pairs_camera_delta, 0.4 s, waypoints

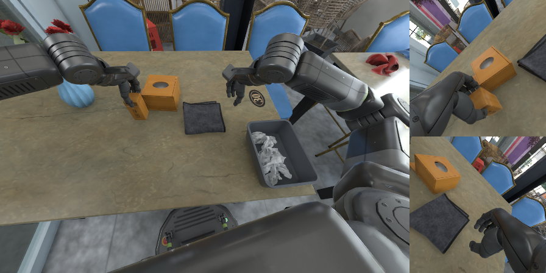R 104 -140 498, -4 52 85, -28 -82 49, 30, tips 15 24 124, 21 69 125, 4 69 125, -13 69 122, -28 71 109. L -259 -142 501, -6 52 85, -3 85 -52, 44, tips 15 -15 124, 21 -74 125, 4 -74 125, -13 -74 121, -27 -88 110. Base. Camera 499, 4 -51 -86

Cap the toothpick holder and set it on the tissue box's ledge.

R: position x=+0 y=+0 z=+0 rotation rx=+0.0 ry=+0.1 rz=+0.0 grip=-1 thumb thumb_x=+0 thumb_y=+0 thumb_z=+0 index index_x=+0 index_y=+0 index_z=+0 middle middle_x=+0 middle_y=+0 middle_z=+0 ring ring_x=+0 ring_y=+0 ring_z=+0 little little_x=+0 little_y=+0 little_z=+0 | L: position x=-41 y=-64 z=+44 rotation rx=+0.5 ry=+1.3 rz=+2.1 grip=-15 thumb thumb_x=+1 thumb_y=-36 thumb_z=-10 index index_x=-1 index_y=+19 index_z=-5 middle middle_x=+0 middle_y=+11 middle_z=-3 ring ring_x=+0 ring_y=+7 ring_z=-1 little little_x=+0 little_y=-1 little_z=+0 | base forward=+0 left=+0 turn_left=+0.0
